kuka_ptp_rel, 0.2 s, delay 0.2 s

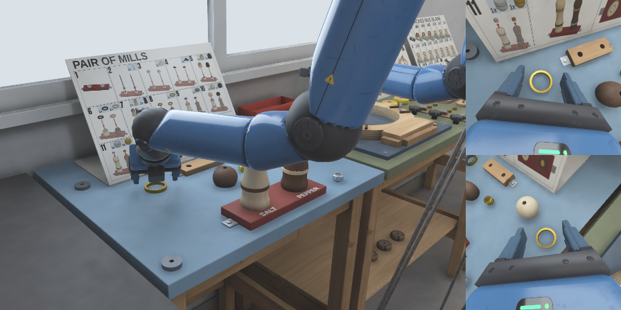R joints 13 9 79 42 -69 109, 584 -186 41, 46 54 -70, 76 -65 0, 73. L joints 12 10 75 36 -54 124, 618 223 21, 61 -36 -71, -51 -86 0, 73. Torso joints 745. Base. Camera -141 687 422, 68 -63 -38, -67 -74 0

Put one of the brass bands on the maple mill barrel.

R: PTP_REL {A1 -0.02, A2 0.03, A3 -0.05, A4 -0.01, A5 0.02, A6 0.01}
L: PTP_REL {A1 0.03, A2 0.14, A3 -0.35, A4 -0.12, A5 0.03, A6 -0.03}
L: GRIP(33.0)
